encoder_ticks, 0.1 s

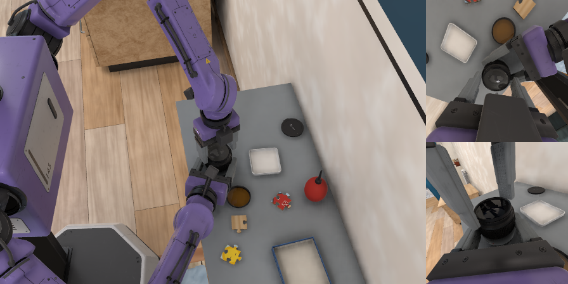R joints 62 39 85 105 -1 -3 64, 471 104 832, 28 92 -28, 96 -29 0, 69. L joints 131 14 41 103 -33 -63 13, 471 103 886, 0 -2 -100, -88 -48 1, 68. Torso joints 690. Base. Camera 471 -543 1858, -1 57 -82, 100 -2 -3
2748,2493,3015,3240,2037,2011,2780,69,3543,2202,2513,3219,1674,1330,2195,68,690,0,0,2048

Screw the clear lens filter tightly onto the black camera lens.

2747,2493,3017,3240,2037,2011,2780,64,3543,2202,2514,3219,1674,1330,2194,58,690,0,0,2048
